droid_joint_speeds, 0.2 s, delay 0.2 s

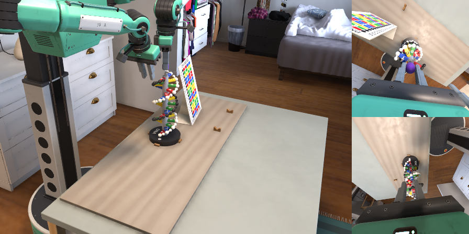R joints 107 49 -111 117 107 -59 -28, 514 -141 347, 0 37 -93, -100 1 0, 21. L joints 101 19 -101 104 98 -81 -74, 515 -3 341, 0 0 -100, 37 -93 0, 25. Torso joints 778. Base. Camera 1040 -1094 770, -35 81 -48, 91 41 3

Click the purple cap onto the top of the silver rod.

[0.00, 0.00, 0.00, 0.00, 0.00, 0.00, 0.00, 0.81, -0.02, -0.03, -0.03, -0.01, -0.05, 0.00, 0.02, 1.00, 0.000, 0.000, 0.000, 0.00]
